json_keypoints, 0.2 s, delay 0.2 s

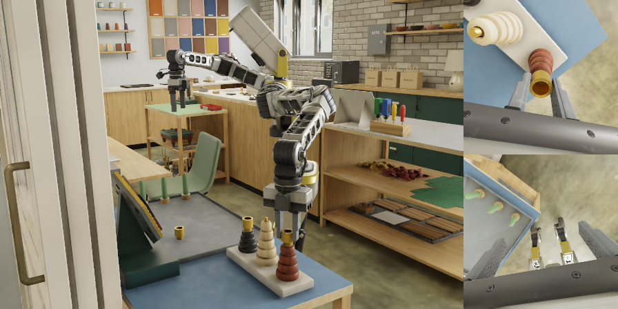R 465 -24 1183, 0 0 -100, 0 -100 0, 110. L -49 735 963, 0 0 -100, -96 29 0, 30. Base. Camera -127 1788 1417, 19 -95 -23, -98 -19 -3
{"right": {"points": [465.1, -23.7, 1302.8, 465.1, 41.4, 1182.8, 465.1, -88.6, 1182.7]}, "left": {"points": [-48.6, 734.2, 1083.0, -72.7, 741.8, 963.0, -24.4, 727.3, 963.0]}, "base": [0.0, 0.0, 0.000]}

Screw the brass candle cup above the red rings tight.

{"right": {"points": [465.0, -23.4, 1302.7, 465.0, 41.6, 1182.7, 465.0, -88.4, 1182.7]}, "left": {"points": [-48.9, 734.5, 1082.1, -56.7, 755.2, 962.1, -40.5, 714.0, 962.1]}}
